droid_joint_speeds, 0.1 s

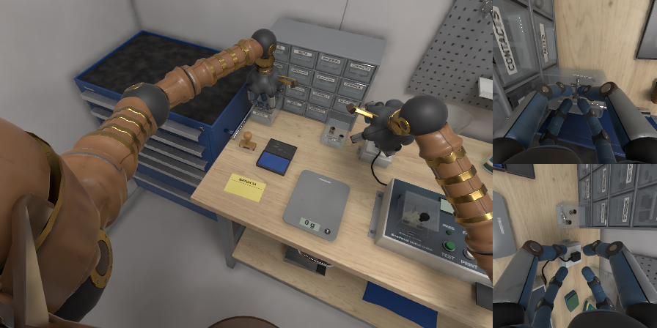R joints 35 47 -68 112 26 -90 96, 783 -68 1079, 61 15 -78, 59 -74 32, 49, tips 0 -34 179, 35 0 179, 0 35 179, -35 0 179. L joints 36 67 -76 63 58 -79 69, 904 326 957, 23 0 -97, -68 -71 -16, 21, tips 0 20 178, 20 0 179, 1 -20 179, -20 0 179. Torso joints 432. Camera 107 33 1668, 54 26 -80, 43 -90 0

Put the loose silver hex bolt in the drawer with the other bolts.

[0.00, 0.00, 0.00, 0.00, 0.00, 0.00, 0.00, 0.75, 0.000, 0.000, 0.000, 0.000, 0.000, 0.000, 0.000, 0.000, 0.000, 0.000, 0.000, 0.000, 0.24, 0.02, 0.02, 0.57, -0.16, -0.13, 0.25, 0.80, 0.000, 0.059, -0.002, 0.054, 0.001, 0.001, 0.004, -0.055, 0.001, -0.057, 0.000, -0.002, 0.000]
